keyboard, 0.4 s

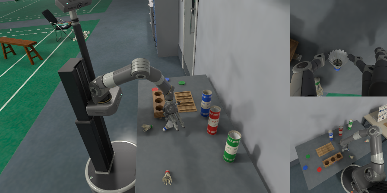R 103 1092 1110, 3 97 -23, 53 -21 -82, 59, tips 0 -44 176, 30 112 167, 0 38 178, -30 115 165. Base. Camera 1133, -6 59 80, 100 9 0

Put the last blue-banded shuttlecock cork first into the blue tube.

> d7 r44 w2 i2 e1 l4 x15 index 0 -3 2 ring 0 -6 4
